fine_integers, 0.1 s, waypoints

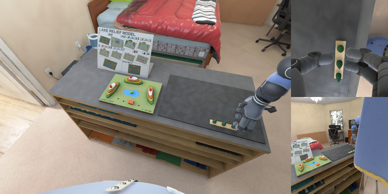R 568 -396 70, -1 1 -100, -99 12 1, 23, tips 0 -24 158, 15 22 160, -15 22 160. Base. Camera 129 5 719, 61 13 -78, 20 -98 -1
56795,-39648,7024,-20865,23429,227,2323,0,-2377,15836,1517,2197,16015,-1517,2195,15994,0,0,0

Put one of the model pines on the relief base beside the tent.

56958,-39643,6454,-21083,23321,153,2413,0,-2449,15931,1517,2147,16009,-1517,2203,15991,0,0,0
